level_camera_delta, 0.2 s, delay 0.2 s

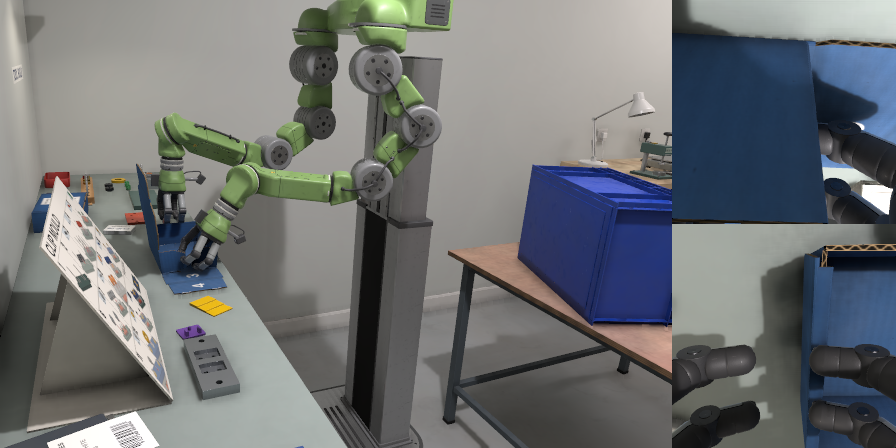R -432 447 1401, -5 100 -3, 46 0 -89, 28, tips 19 -22 130, 18 21 128, -18 22 130, -18 -23 131. L -336 489 1197, -53 80 -28, 47 0 -88, 0, tips 19 7 129, 18 -5 129, -18 -7 129, -18 8 129. Base. Camera 505, 2 29 96, 100 -5 0

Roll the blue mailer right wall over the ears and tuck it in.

R501513501501500500502t500500499i500502504m500500500r500500500 L502506501500500498501t500486490i499522484m499525480r499476484 B500500500
